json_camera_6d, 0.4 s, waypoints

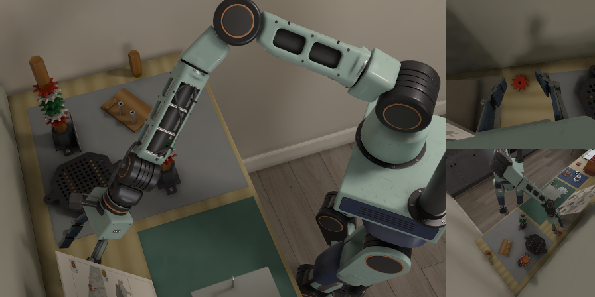R -328 239 1330, -58 68 45, -48 -73 50, 75. Base. Camera 2111, 0 -56 -83
{"arm": {"position": [-0.328, 0.239, 1.330], "rotation": [-0.664, -0.075, -0.744, -0.475, -0.725, 0.498], "gripper": 0.075}, "base": [0.000, 0.000, 0.000]}

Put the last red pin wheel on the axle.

{"arm": {"position": [-0.336, 0.283, 1.363], "rotation": [-0.662, -0.080, -0.745, -0.473, -0.726, 0.498], "gripper": 0.075}, "base": [0.000, 0.000, 0.000]}
